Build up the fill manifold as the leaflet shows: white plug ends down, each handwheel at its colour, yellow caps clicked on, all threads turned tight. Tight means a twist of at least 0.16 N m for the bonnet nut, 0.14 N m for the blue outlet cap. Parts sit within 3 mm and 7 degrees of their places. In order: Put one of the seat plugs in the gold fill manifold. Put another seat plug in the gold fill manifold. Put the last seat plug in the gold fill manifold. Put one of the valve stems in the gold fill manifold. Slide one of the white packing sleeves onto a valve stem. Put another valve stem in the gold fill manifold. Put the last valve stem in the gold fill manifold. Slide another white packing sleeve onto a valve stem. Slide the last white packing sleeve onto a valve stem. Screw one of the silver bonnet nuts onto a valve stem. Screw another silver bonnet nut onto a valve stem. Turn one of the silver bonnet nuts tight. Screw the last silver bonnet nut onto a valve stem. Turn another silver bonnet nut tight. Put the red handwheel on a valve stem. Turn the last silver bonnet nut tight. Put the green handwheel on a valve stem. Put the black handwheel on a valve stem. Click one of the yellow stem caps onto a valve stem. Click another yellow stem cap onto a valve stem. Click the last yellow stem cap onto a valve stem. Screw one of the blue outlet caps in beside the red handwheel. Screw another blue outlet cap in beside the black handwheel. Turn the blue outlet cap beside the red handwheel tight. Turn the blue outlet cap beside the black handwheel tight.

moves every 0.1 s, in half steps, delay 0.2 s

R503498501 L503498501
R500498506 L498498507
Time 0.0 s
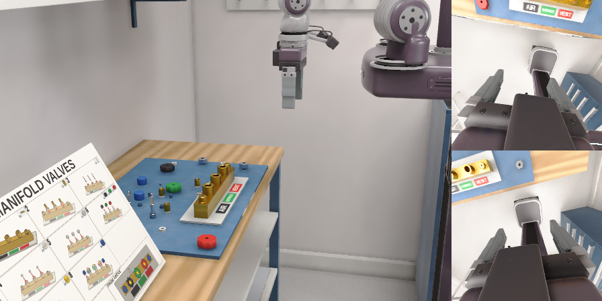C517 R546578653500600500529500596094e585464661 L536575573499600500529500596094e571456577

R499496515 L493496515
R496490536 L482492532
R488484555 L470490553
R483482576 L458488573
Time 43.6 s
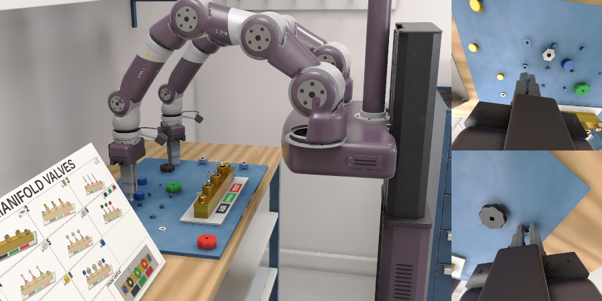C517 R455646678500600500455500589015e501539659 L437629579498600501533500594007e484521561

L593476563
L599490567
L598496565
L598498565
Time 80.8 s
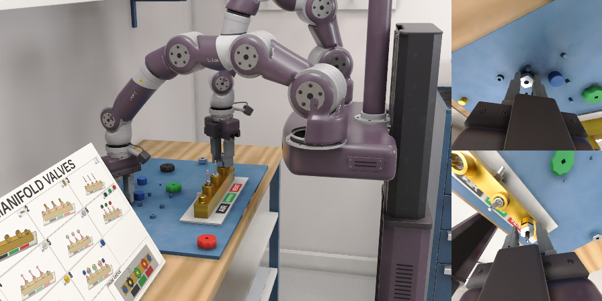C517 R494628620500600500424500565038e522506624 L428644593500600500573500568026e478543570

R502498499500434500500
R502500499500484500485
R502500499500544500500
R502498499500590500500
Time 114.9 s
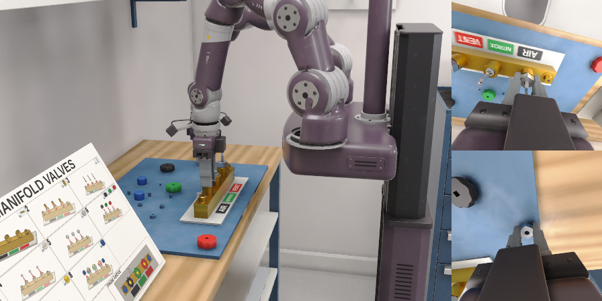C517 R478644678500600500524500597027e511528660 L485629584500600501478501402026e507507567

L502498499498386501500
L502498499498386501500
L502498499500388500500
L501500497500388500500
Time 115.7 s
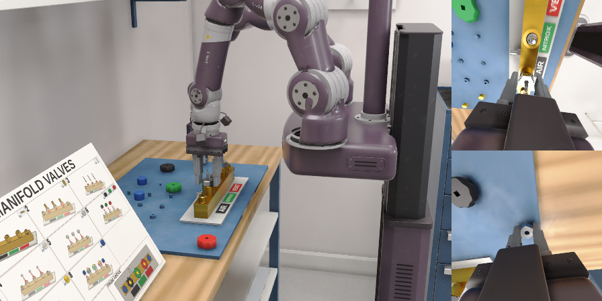C517 R478644678500600500524500597027e511528660 L485629584500600500598500480037e508507567

L502498499500388500500
L501498497500388500500
L501500497500388500500
L502500499500388500500
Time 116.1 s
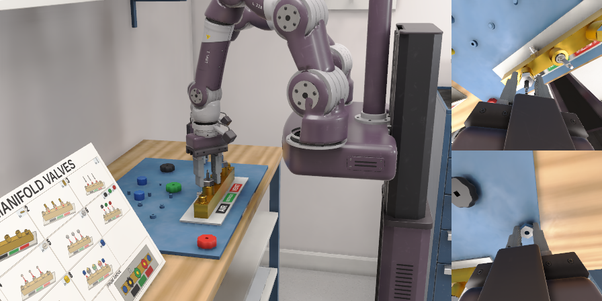C517 R478644678500600500524500597027e511528660 L485628584500600500581500559037e508507567

L502498499501386502500
L501498497501388502500
L501498497500388500500
L502498499500388500500
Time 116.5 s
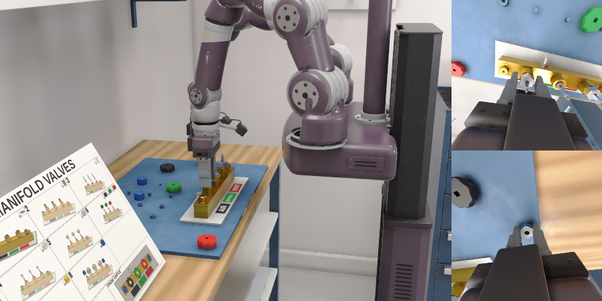C517 R478644678500600500524500597027e511528660 L485628584499600500510500599037e508507567

L502498499500396500500
L501500497502434499500
L501500497502476499485
L503498497500496500500
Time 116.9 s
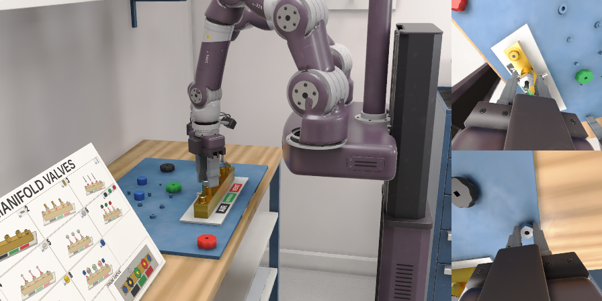C517 R478644678500600500524500597027e511528660 L485628584500600500435500576037e508507568

L503498497
hold
L503498497500500500494
hold
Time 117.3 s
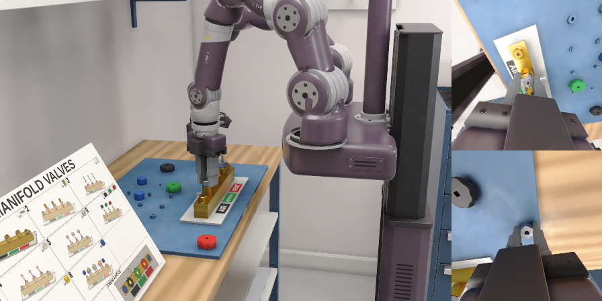C517 R478644678500600500524500597027e511528661 L485629584500600500427500568026e507507567

hold
L503498497500546500500
L503498497500590500500
L503498497500608500500
L503498497500610500500
L503498497500612500500
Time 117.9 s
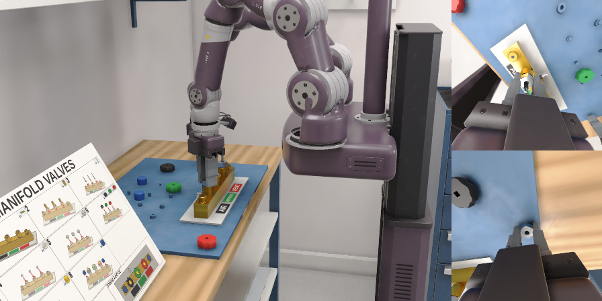C517 R478644678500600500524500597027e511528661 L485629584500600500452500588026e507507567

L503498497500610500500
L503498497500610500500
L503498497500612500500
L503498495500610500500
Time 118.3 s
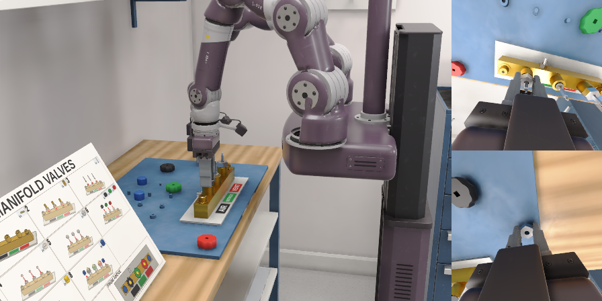C517 R478644678500600500524500597027e511528661 L485629585500600500530500596026e508507567

L503498495500610500500
L503498495500610500500
L503498495500610500500
L503498495500612500500
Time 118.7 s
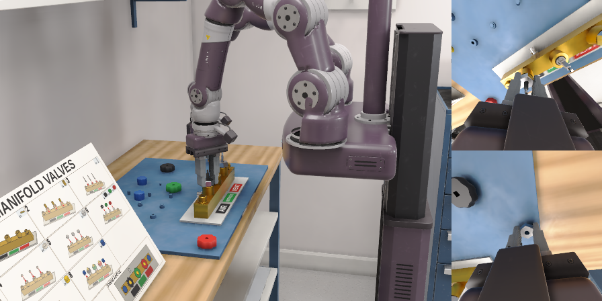C517 R478644678500600500524500597027e511528661 L485629585499600500590501544026e508507568

L503498495500610500500
L502498493500610500500
L500498494500604500500
L501498496500566500500
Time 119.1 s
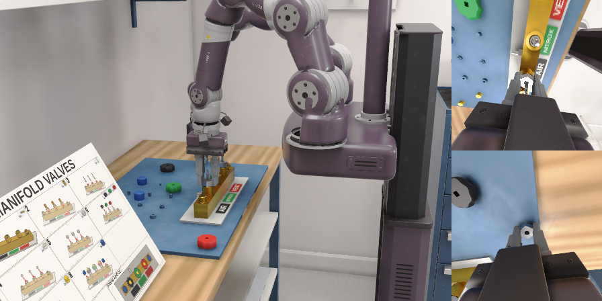C517 R478644678500600500524500597027e511528660 L485629585499600500594501466026e508507568

L501498496500528500500
L503498497500510500490
L503498497500504500490
hold
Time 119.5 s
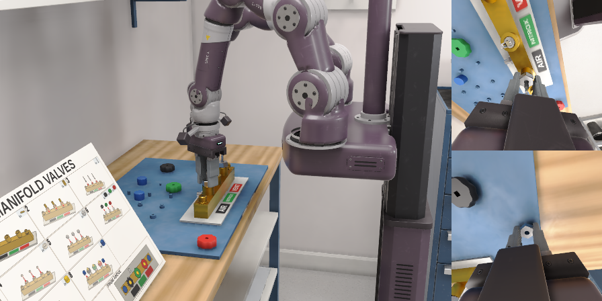C517 R478644678500600500524500597027e511528660 L485629584500600500568501427029e507507567

hold
R503486491501490502500 L503498497500504500510
R505470477501476502500 L503496497500504500509
R508444458500452500500 L502486499
R509422443500430500500 L501472497
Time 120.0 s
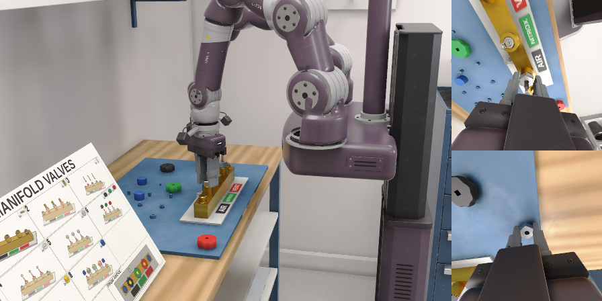C517 R478643677500600500522500598027e511527660 L485629584500600500567500426039e507507567

R512406425500410500500 L501452497
R515400414499398498500 L501440497
R515410409499392498500 L501450489500496500500
R515430407499388498500 L501466477500488500519
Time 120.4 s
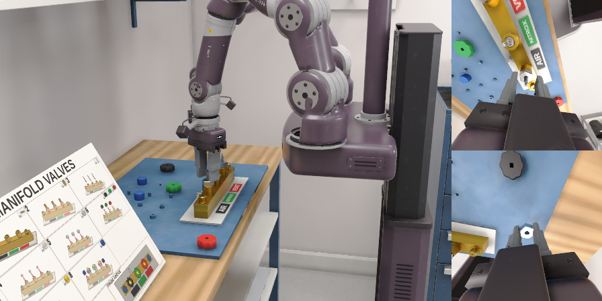C517 R479628666499600500473499596027e517513651 L485623584500600501566501425038e511503565

R513456410499390498500 L500484454500476500500
R511476410499390498500 L499498429500466500500
R513490410499390498500 L500514401498454501500
R515496407497388499500 L501528382497444499500
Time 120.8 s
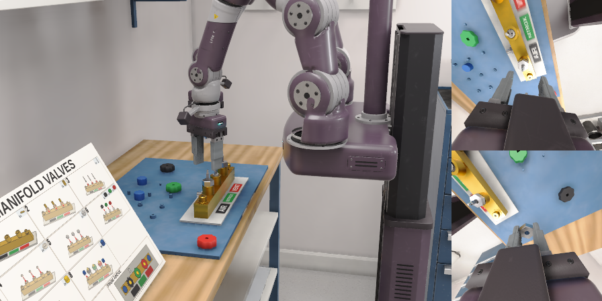C517 R482614649499600501417499556027e525501638 L485615581499600501571501429054e515497559

R515498407497388499500 L500548374498440501500
R515500409498390501500 L502566375498440501500
R515500409498390501500 L502574388498444501500
R514498412497390499500 L501570405498454501500
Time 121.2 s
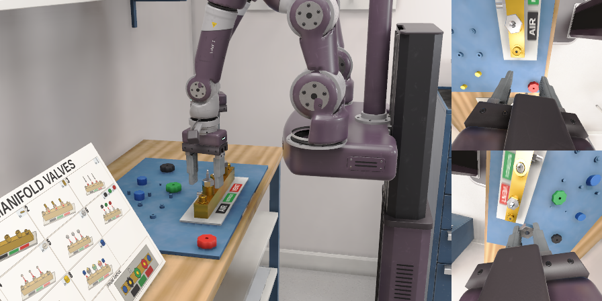C517 R485612627500600501405500468027e528500628 L485621556500600501593501464057e510499548

R513498420497402499500 L504550432496468501500
R512500433498418501500e500500481 L503530457496480501500e491530471
R511506455498442501500 L503514482
R508510472498464501500 L503502495499496503500
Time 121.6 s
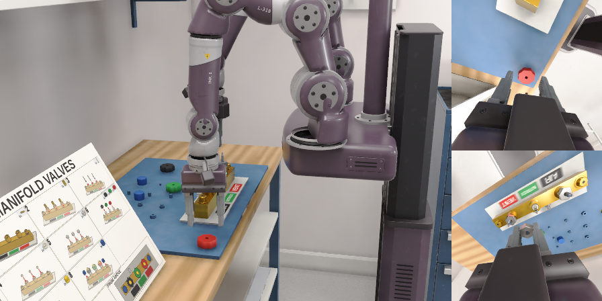C517 R488612609500600501455500411027e529500619 L485635535500600501600500497057e499510536

R505506488500482500500
L503498501500500500500
hold
hold
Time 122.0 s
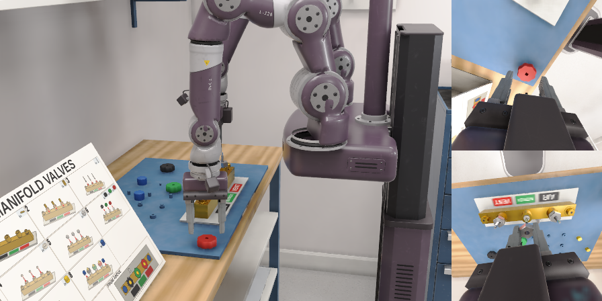C517 R489614602499600500484500401027e529501615 L485637533499600500600501501057e499512534

hold
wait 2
L503498503
R503500503
hold
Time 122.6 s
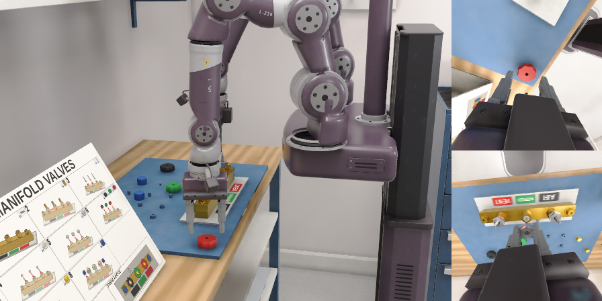C517 R489614602500600500485500401027e529501615 L485637533499600500600501501057e499512534

R503498501
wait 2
R503504501 L501504502
R503512501e496504499 L501512502e498514501
R503524501 L503524501
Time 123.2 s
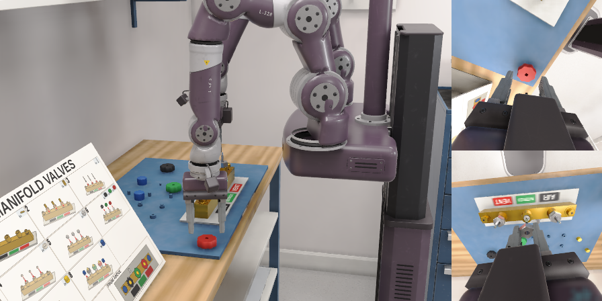C517 R489614602500600500485500401027e529501615 L485637533499600500600501501057e499512534

R503532501 L502532499
R501536502498500501500 L502528499
R503534501 L500516500
R503526501 L503506501
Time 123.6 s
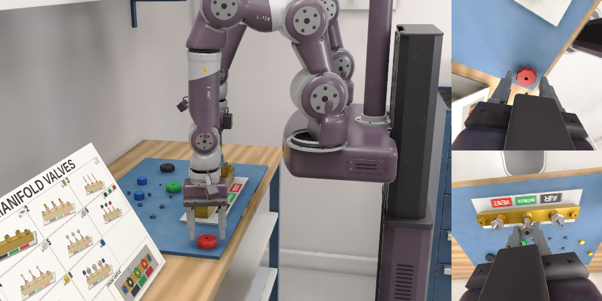C517 R489619602500600501485500401027e526504614 L485643533500600500600500501057e497516534

R504518501 L503500501501502502482
R503512501
R503510501 L503498501500500500500
hold
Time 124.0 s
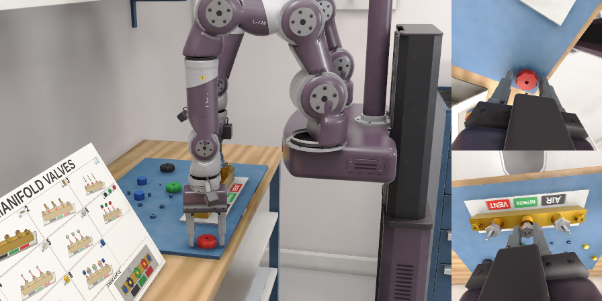C517 R489626602500600500485500401027e522508613 L485645533499600500600501501057e495519534

hold
L501498502500500500494
hold
L503498501
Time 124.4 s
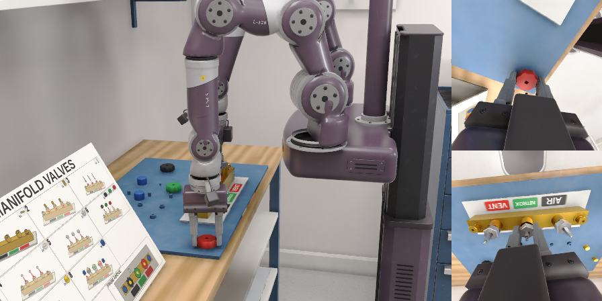C517 R489627602500600500485499401027e521509613 L485645533499600500600500501043e495519534

hold
R503500501500508500504e498500501 Le509502501
R503500501500550500500
R503500501500596500500
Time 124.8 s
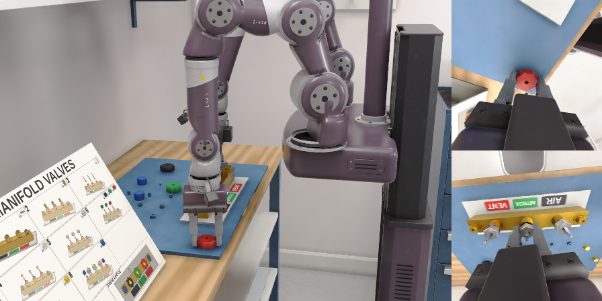C517 R489627602500600500484499401027e521509613 L485645533500600500600500501043e495519534

R503500501500616500500
R503500501500620500500
R503500501500620500500
R503500501500620500500
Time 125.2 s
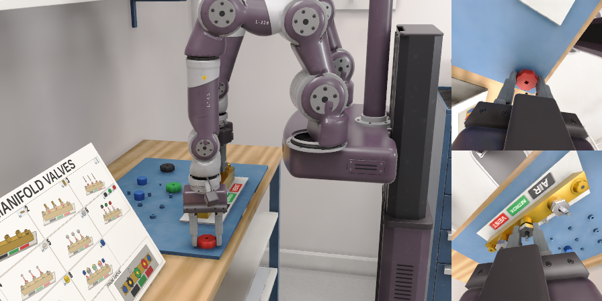C517 R489627602499600500425499434027e521508613 L485645533500600500600500501043e497519534

R503498501500620500500
R503498501499620498500
R503498501500620500500
R503498501500622500500
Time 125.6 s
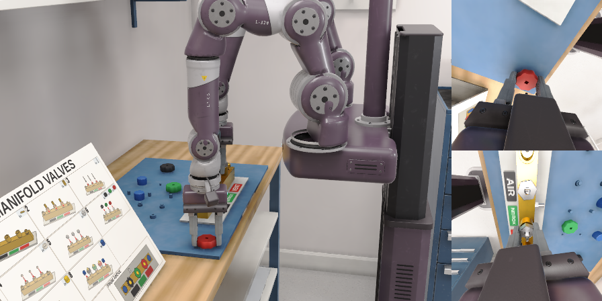C517 R489627602499600500401499517027e521508613 L485645533500600500600500501043e497519534

R503498501498620501500
R503498501500620500500
R503498501500620500500
R503498501498620501500
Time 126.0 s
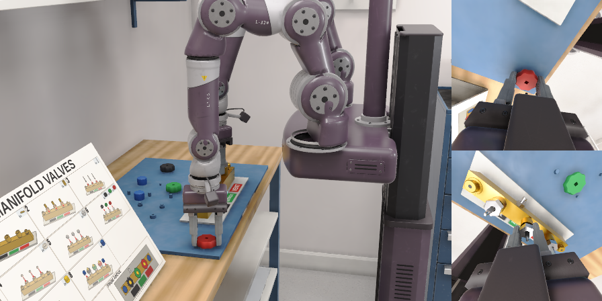C517 R489627602500600500452500588027e521509613 L485645533500600500600500501043e497519534

R503498501498620501500
R503498501500620500500
R503498501498622501500
R503498501498620501500
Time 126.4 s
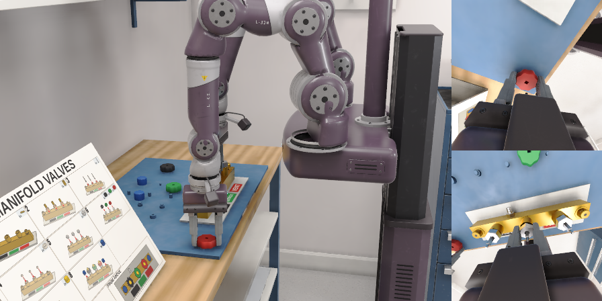C517 R489627602500600500539500592027e521509613 L485645533500600500600500501043e497519534

R503498501500620500500
R503498501500620500500
R503498501500620500500
R503498501500620500500
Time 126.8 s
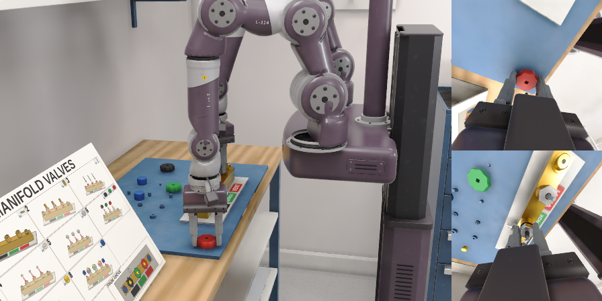C517 R489627602500600500592500538027e521509613 L485645533500600500600500501043e497519534

R503498501500622500500
R503498501500612500500
R503498501500572500500
R503498501500520500511
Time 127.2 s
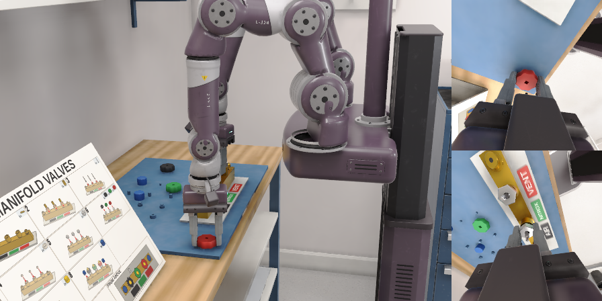C517 R489627602500600500582500442027e521509613 L485645533500600500600500501043e497519534

R503498501500456500500
R503498501500408500500
R503498501500386500500
R504498501500382500500
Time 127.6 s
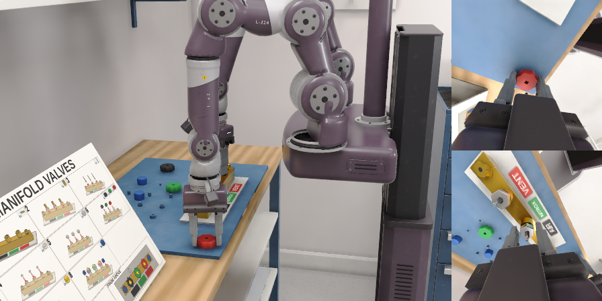C517 R489627602500600500583500445038e521509613 L485645533500600500600500501043e497519534

R504498501500382500500
R503498501500382500500
R503498501500384500500
R503498501500384500500
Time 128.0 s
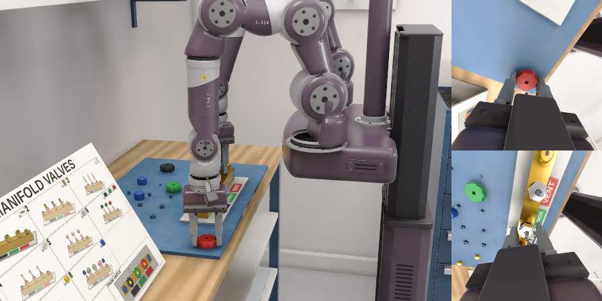C517 R489627602500600500598500517038e521509613 L485645533500600500600500501043e497519534

R503500501500382500500
R503500501500382500500
R503498501500382500500
R503498501500384500500
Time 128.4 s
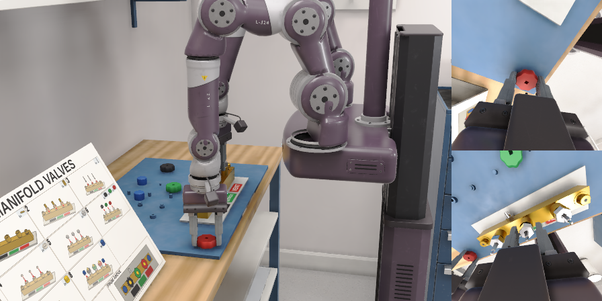C517 R489627602500600500540500592038e521509613 L485645533500600500600500501043e497519534

R503498501500384500500
R503498501500382500500
R501498502500382500500
R503498501500384500500
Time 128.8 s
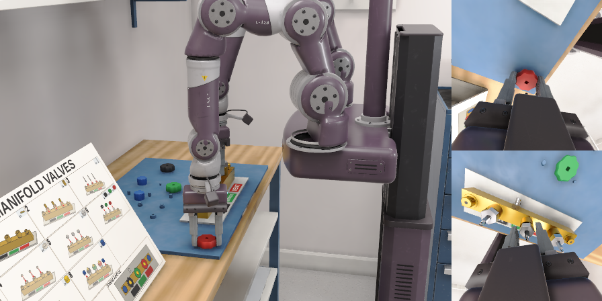C517 R490627602500600500466500594038e521509613 L485645533500600500600500501043e497519534

R503498501500384500500
R502498499500382500500
R502498499500384500500
R503500501500382500500
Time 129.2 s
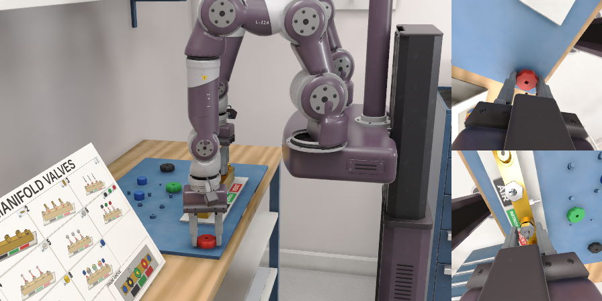C517 R489627602500600500406500534038e521508613 L485645533500600500600500501043e497519534

R503500501501384502500
R503498501501382502500
R503498501500384500500
R503498501500390500500
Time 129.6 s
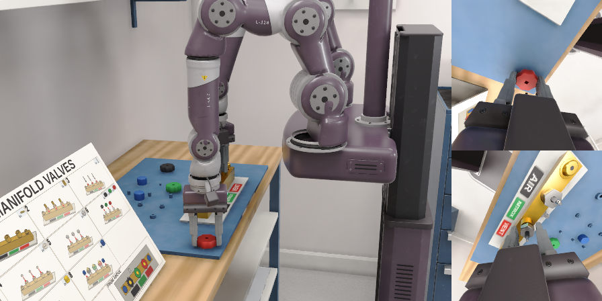C517 R489627602500600500419500441038e521509613 L485645533500600500600500501043e497519534

R503498501500430500500
hold
hold
hold
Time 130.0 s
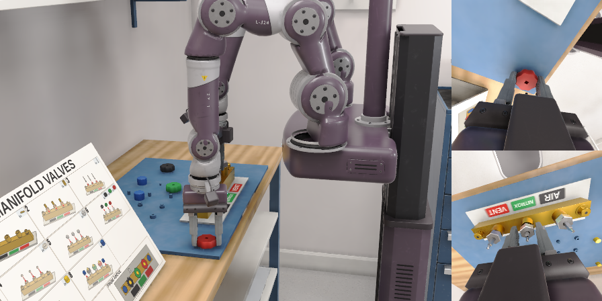C517 R489627602500600500470500405038e521509613 L485645533500600500600500501043e497519534

R503500501498548501485
R501500502498596501500
R501498502500616500500
R503498501500618500500
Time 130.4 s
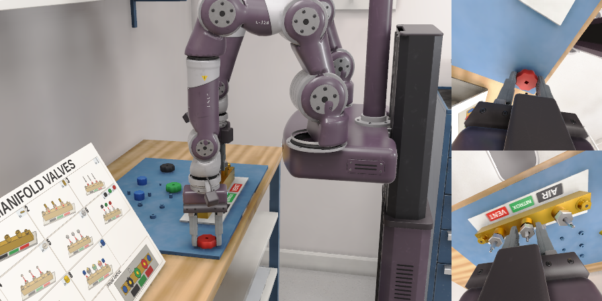C517 R489627602500600500448499414029e521509613 L485645533500600500600500501043e497519534

R503498501500618500500
R503498501500618500492
R503498501500618500500
R503498501500618500500
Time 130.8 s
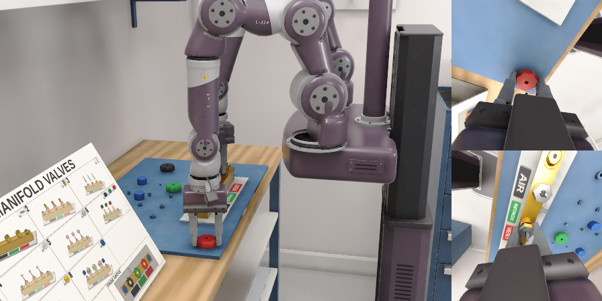C517 R489627602500600500404499474028e521509613 L485645533500600500600500501043e497519534

R503498501500618500500
R503498501500616500500
R503498501500616500500
R503498501500618500500
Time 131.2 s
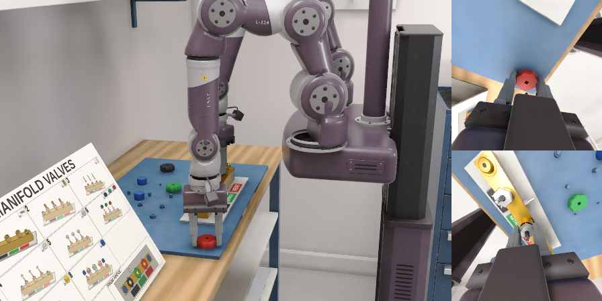C517 R489627602499600500418499557027e521509613 L485645533500600500600500501043e497519534

R503498501500618500500
R503498501500616500500
R503498501500616500500
R503498501498618501500
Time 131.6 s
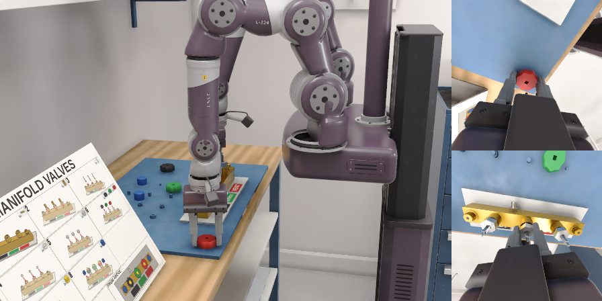C517 R489627602500600500502500600027e521509613 L485645533500600500600500501043e497519534

R503498501498618501500
R503498501500616500500
R503498501500618500500
R503498501500618500500
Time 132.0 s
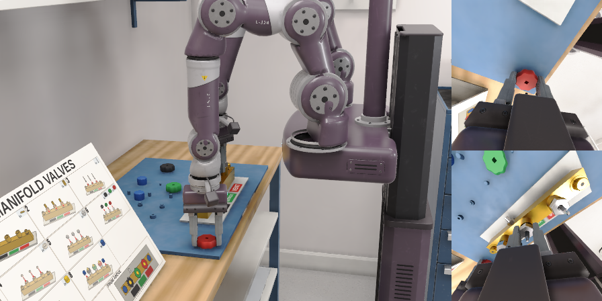C517 R489627602500600500578500563027e521509613 L485645533500600500600500501043e497519534

R503498501500616500500
R503498501500616500500
R503498503500618500500
R503498503500610500500
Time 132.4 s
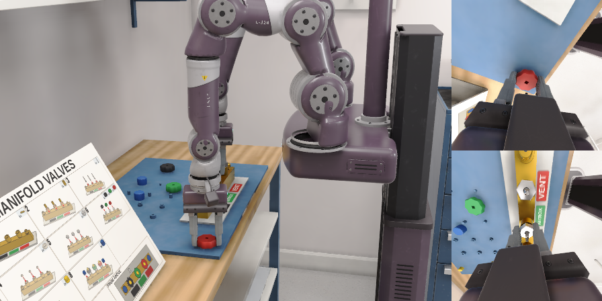C517 R489627602500600500598500481027e521509613 L485645533500600500600500501043e497519534

R503498501500570500500
R503498501500518500511
R503498501500458500500
R503498501500410500500
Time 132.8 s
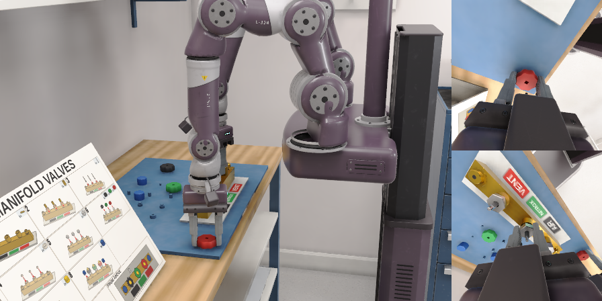C517 R489627602500600500568500427029e521509613 L485645533500600500600500501043e497519534

R503498501500390500500
R503498501500388500500
R503500501498388501500
R503500501498388501500
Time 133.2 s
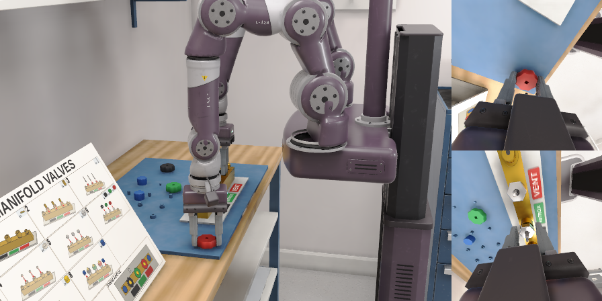C517 R489627602500600500598500482038e521509613 L485645533500600500600500501043e497519534

R503498501500388500500
R503498501500388500500
R503498501500388500500
R503498501500388500500
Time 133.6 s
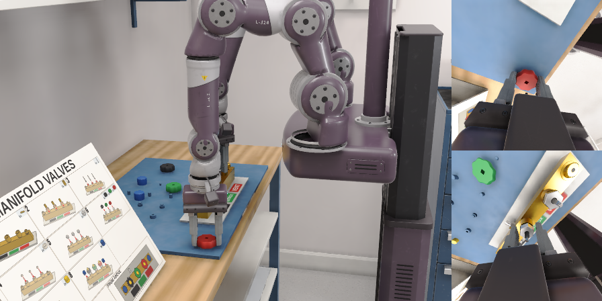C517 R489627602500600500579500561038e521509613 L485645533500600500600500501043e497519534

R503498501500388500500
R503498501500386500500
R503498501500386500500
R503500501500388500500
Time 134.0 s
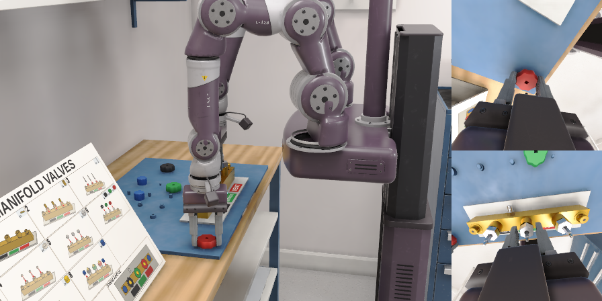C517 R489627602500600500508500600038e521509613 L485645533500600500600500501043e497519534

R503500501500388500500
R503498501500388500500
R503498501500386500500
R503498501500388500500
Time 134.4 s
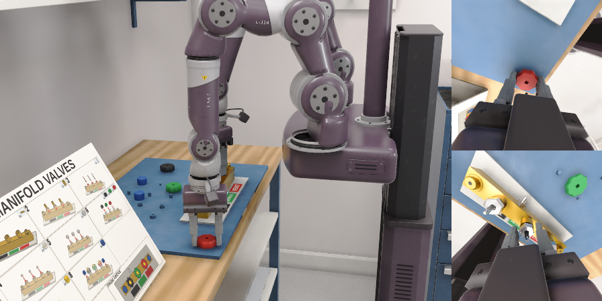C517 R489628602500600500439500579038e521509613 L485645533500600500600500501043e497519534

R503498501500388500500
R502498499499394503500
R502498499499434503500
R503500501500484500485
